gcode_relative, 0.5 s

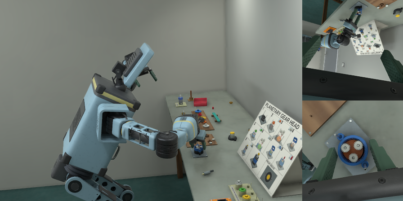R 510 -214 844, 30 36 -89, 76 -65 -1, 59. L 325 152 1154, 29 -73 -62, 95 29 11, 110. Base. Camera -54 -1865 1645, 18 94 -29, 97 -21 -8

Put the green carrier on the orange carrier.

T1 G91 G1 X1.2 Y9.2 Z20.2 A-0.2 B0.0 C0.7 S59.0
